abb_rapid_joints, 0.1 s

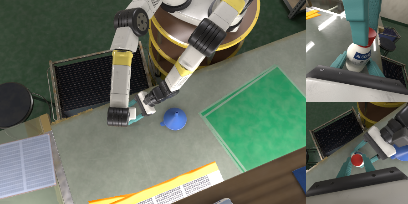R joints 3 67 24 47 145 -93 -4, 704 -121 132, -32 -14 -94, -39 92 0, 36. L joints -12 61 1 108 151 41 -2, 705 -123 38, 63 -56 -54, -67 -75 1, 63. Camera 980 131 1370, -28 -12 -95, -39 92 0
T_ROB_R: MoveAbsJ [2.7,67.0,24.4,47.2,145.2,-92.7,-3.7], vmax, fine, tool0;
T_ROB_R: g_MoveTo 36.4;
T_ROB_L: MoveAbsJ [-12.3,60.6,0.6,107.6,151.2,41.1,-1.8], vmax, fine, tool0;
T_ROB_L: g_MoveTo 62.6;

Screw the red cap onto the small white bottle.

T_ROB_R: MoveAbsJ [8.1,68.8,32.6,45.2,145.3,-94.0,18.8], vmax, fine, tool0;
T_ROB_R: g_MoveTo 26.2;
T_ROB_L: MoveAbsJ [-12.7,61.0,0.3,107.8,151.7,42.1,-2.6], vmax, fine, tool0;
T_ROB_L: g_MoveTo 51.6;
